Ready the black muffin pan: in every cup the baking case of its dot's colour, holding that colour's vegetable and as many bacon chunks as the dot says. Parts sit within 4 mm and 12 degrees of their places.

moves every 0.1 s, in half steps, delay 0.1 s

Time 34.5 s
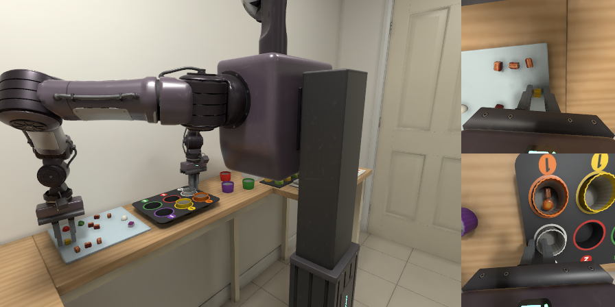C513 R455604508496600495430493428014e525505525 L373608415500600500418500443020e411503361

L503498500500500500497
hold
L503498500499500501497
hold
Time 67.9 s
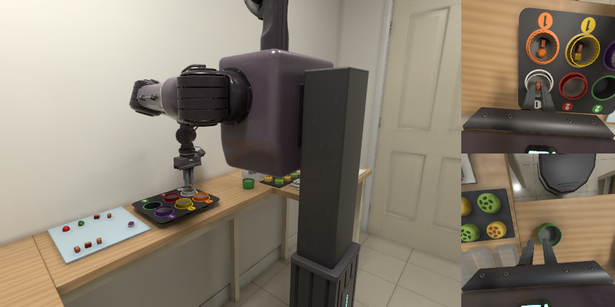C513 R522596540495600495430493428018e592500526 L451597503500600500430500428011e438503434

hold
hold
hold
R501500496e500512500 L500508497
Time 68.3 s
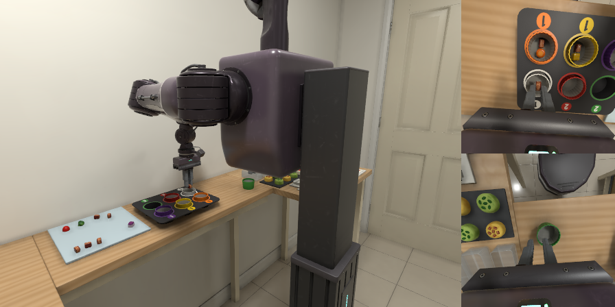C513 R522596540495600495430493428018e592500526 L450597502500600500430500428011e437503434

R501504496 L500520497
R500508494 L501528496
R498510496 L500530497
R501520496 L501532496
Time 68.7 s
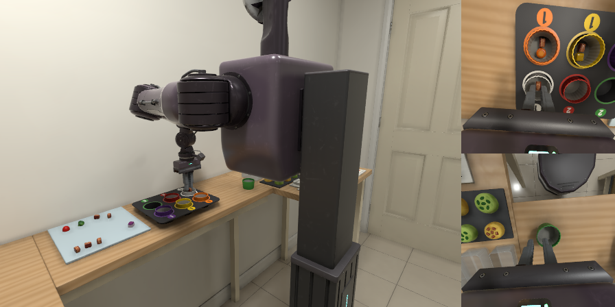C513 R522598539495600495430493428018e592502526 L450603503500600499430500428011e438507434

R500524497 L501524496
R501526496 L501516496
R498524496500502500482 L501508496501500501510
R501516496 L500502497501500501504
